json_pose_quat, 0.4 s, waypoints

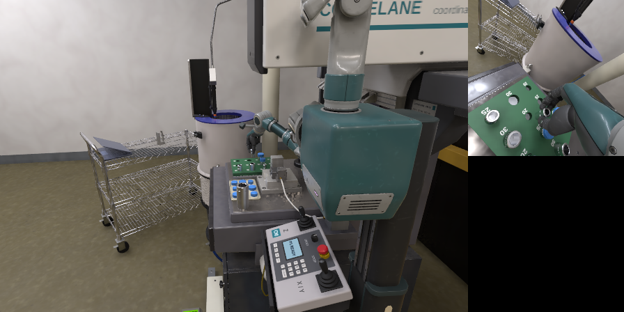R 162 -809 111, -1 1 -100, 30 -96 -1, 12, tips 15 34 124, 24 61 125, 6 62 125, -10 43 56, -22 42 51. Base. Camera 293 559 610, -2 -93 -36, -100 3 -3
{"arm": {"position": [0.162, -0.809, 0.111], "rotation": [0.005, -0.989, -0.150, 0.003], "gripper": 0.012, "thumb": [0.015, 0.034, 0.124], "index": [0.024, 0.061, 0.125], "middle": [0.006, 0.062, 0.125], "ring": [-0.010, 0.043, 0.056], "little": [-0.022, 0.042, 0.051]}, "base": [0.000, 0.000, 0.000]}

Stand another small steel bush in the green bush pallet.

{"arm": {"position": [0.172, -0.814, 0.073], "rotation": [0.000, -0.989, -0.150, 0.001], "gripper": 0.000, "thumb": [0.016, 0.045, 0.121], "index": [0.023, 0.055, 0.123], "middle": [0.006, 0.058, 0.123], "little": [-0.021, 0.041, 0.052]}}
